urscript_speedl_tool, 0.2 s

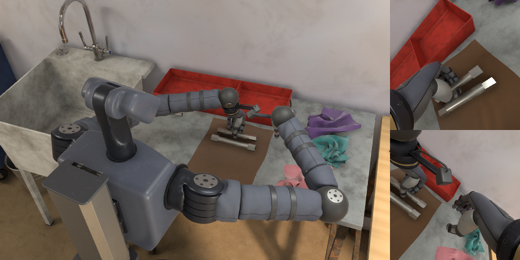R 239 1010 1069, 4 99 16, 24 -17 96, 45, tips 15 17 124, 21 77 126, 4 77 125, -13 77 121, -28 79 110. L 99 1115 1158, -12 96 -25, -43 -27 -86, 17, tips 15 -31 123, 21 -63 124, 5 -63 124, -13 -64 122, -27 -63 110. Base. Camera 1141, -4 68 73, 100 6 0

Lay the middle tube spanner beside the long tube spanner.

speedl(in_tool([0.000, 0.000, 0.000, 0.00, 0.00, 0.00]), a=5) # right
rq_move(135) # right
set_thumb([0.000, 0.000, 0.000]) # right
set_index([0.000, 0.000, 0.000]) # right
set_middle([0.000, 0.000, 0.000]) # right
set_ring([0.000, 0.000, 0.000]) # right
set_little([0.000, 0.000, 0.000]) # right
speedl(in_tool([-0.005, -0.008, 0.025, 0.00, 0.00, 0.00]), a=5) # left
rq_move(251) # left
set_thumb([0.000, 0.000, 0.000]) # left
set_index([0.000, 0.000, 0.000]) # left
set_middle([0.000, 0.000, 0.000]) # left
set_ring([0.000, 0.000, 0.000]) # left
set_little([0.000, 0.000, 0.000]) # left
set_base([0.000, 0.000, 0.00])
